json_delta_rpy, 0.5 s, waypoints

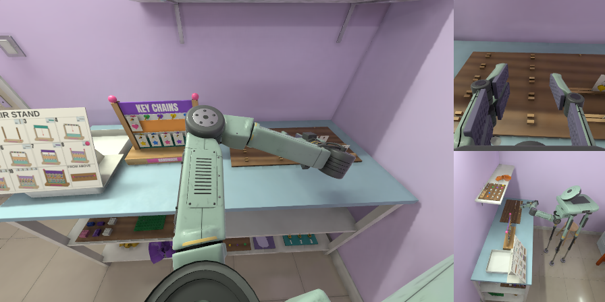R 622 -468 173, 91 -25 -34, -27 -96 0, 53. Base. Head -21 42. Camera 235 -30 551, 70 -26 -66, -35 -94 0

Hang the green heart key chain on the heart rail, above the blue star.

{"arm": {"position": {"x": -63.9, "y": -195.2, "z": -14.9}, "rotation": {"roll": -0.4, "pitch": 0.4, "yaw": -2.5}}, "base": {"forward": -0.1, "left": 0.0, "turn_left": 0.0}, "head": {"pan": 0.1, "tilt": 0.0}}
